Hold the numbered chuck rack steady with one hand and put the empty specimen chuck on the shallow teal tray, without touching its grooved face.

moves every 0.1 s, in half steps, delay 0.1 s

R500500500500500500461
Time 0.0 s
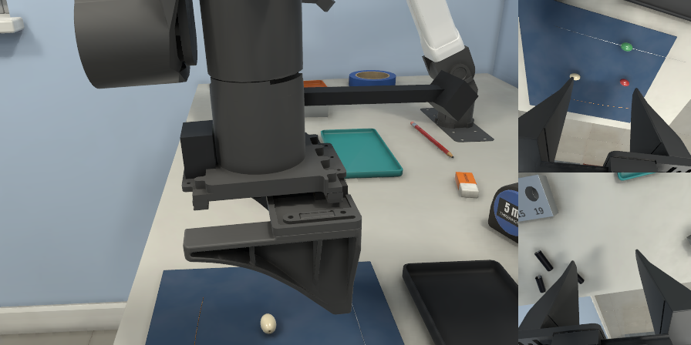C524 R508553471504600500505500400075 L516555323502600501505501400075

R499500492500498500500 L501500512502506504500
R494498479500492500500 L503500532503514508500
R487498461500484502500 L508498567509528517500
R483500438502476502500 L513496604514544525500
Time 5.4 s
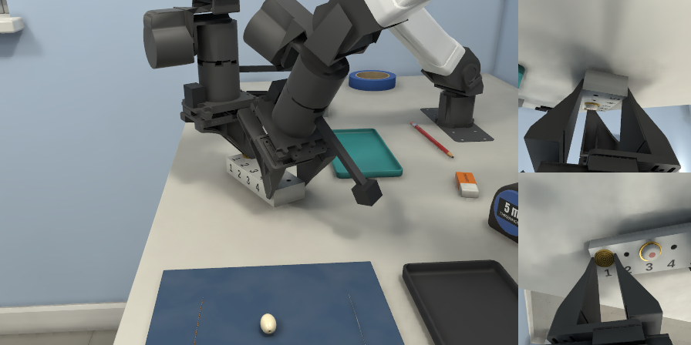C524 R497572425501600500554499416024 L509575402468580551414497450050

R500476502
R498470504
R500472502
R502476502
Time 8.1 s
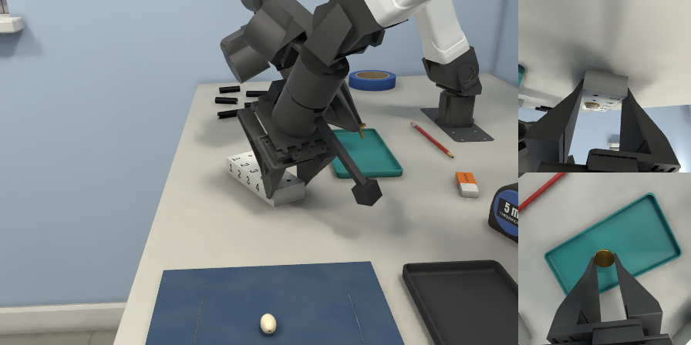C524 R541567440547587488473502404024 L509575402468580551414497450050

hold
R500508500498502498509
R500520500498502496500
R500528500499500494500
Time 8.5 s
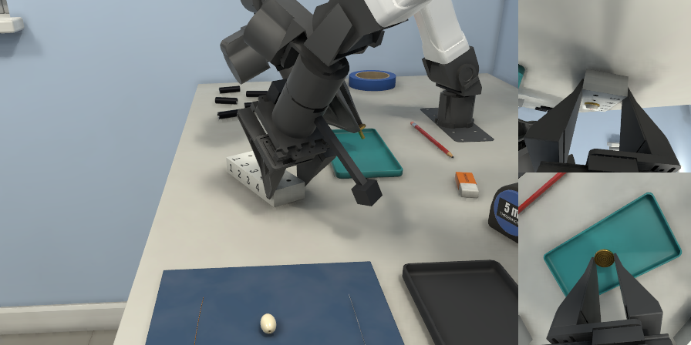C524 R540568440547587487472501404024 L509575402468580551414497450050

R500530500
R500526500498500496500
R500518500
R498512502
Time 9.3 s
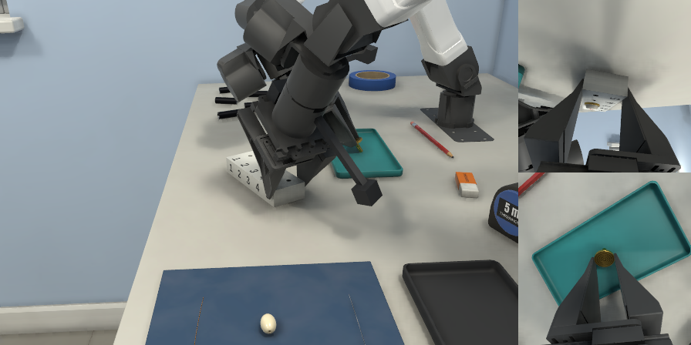C524 R540573440549586487472502404024 L509575402468580551414497450050

R492512503
hold
hold
hold
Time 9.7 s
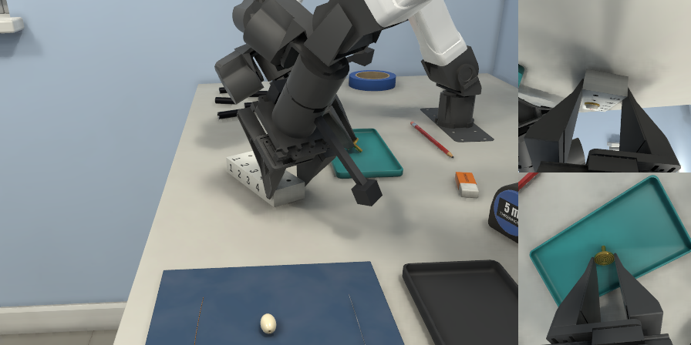C524 R539574440550586487472502404024 L509575402468580551414497450050

hold
hold
R498508502500500500516 L504508500498500498517
hold
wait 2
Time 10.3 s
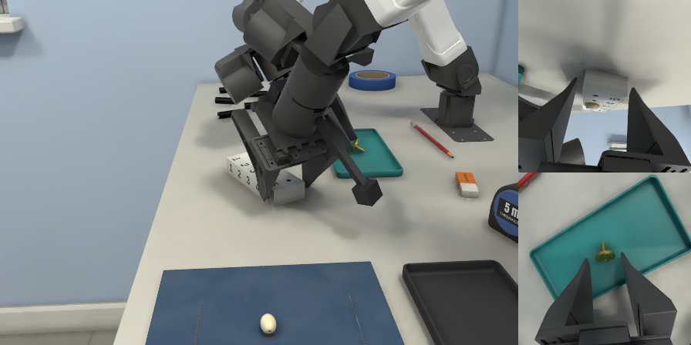C524 R539574440550586487471502404040 L509575402468580551414497450067

R498500502 L504500498
R498488502500498502500 L507490495
R497466506501498506500 L513470487
R495436514503500514500 L520442474
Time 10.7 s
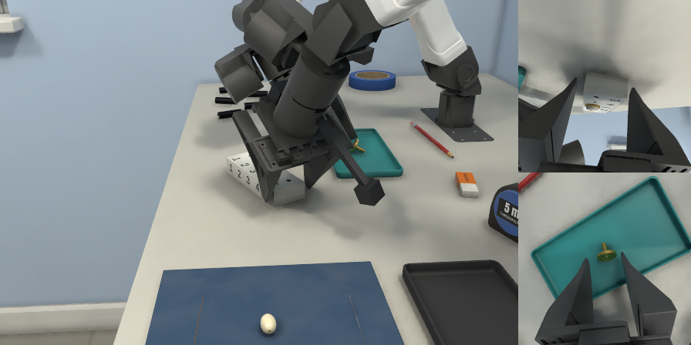C524 R539573440550586487472502404040 L510575401469581550414498449067

R496414522506500525535 L528422458502502502508
R495410532507500533500 L533420443
R497426534509500533500 L535438441
R497450530508500525500 L531462448
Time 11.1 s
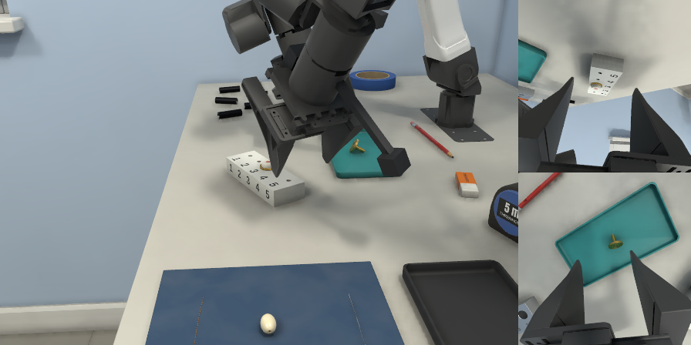C524 R538559445535593490472501404072 L514561393468580551413497450075

R500472520505502516500 L523482466
L514492483
hold
hold
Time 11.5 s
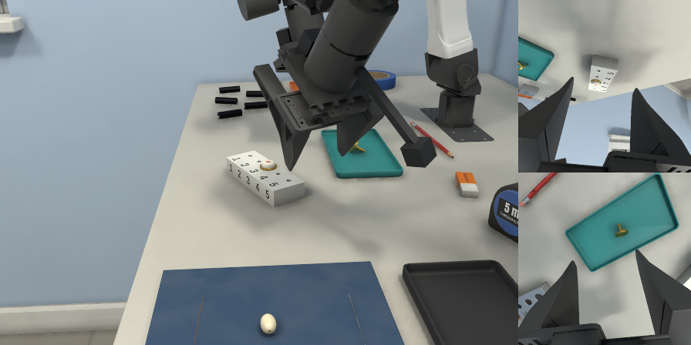C524 R538554448526596493472500404075 L518558388469581550413497450075

hold
hold
hold
hold
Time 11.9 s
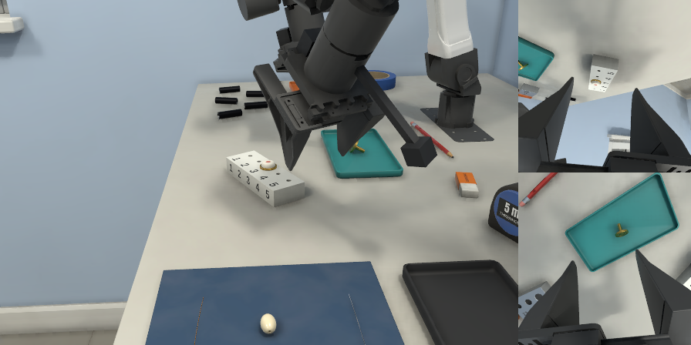C524 R538554448526596493472500404075 L518558388469581550413497450075

hold
hold
hold
hold
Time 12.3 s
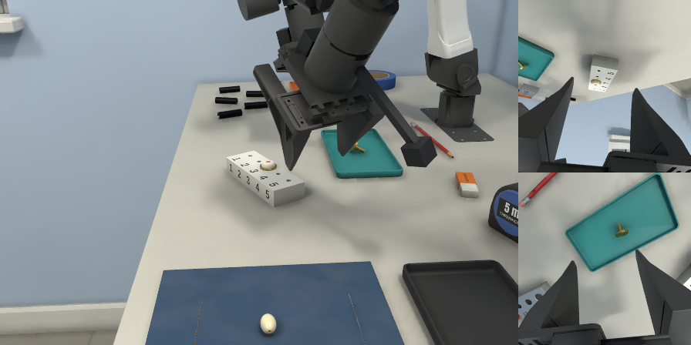C524 R538554448526596493472500404075 L518558388469581550413497450075

done
